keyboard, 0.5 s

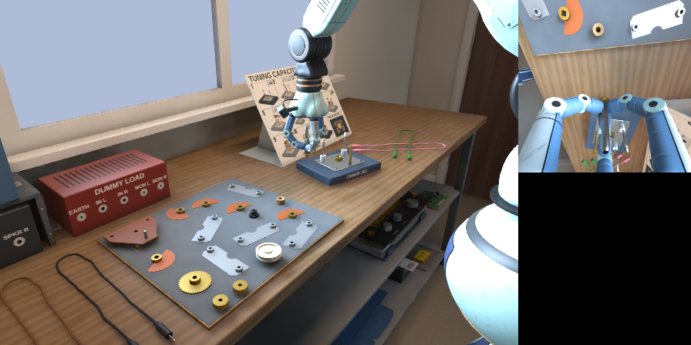R 113 317 855, 0 100 0, -22 0 98, 5, tips 0 -11 132, 10 6 133, -7 4 132. Base. Camera 1234, -1 40 91, 100 3 0

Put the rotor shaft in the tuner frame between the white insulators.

> d84 r22 w99 e9 x5 thumb 0 1 -1 index -3 -2 -4 middle 3 -1 -1
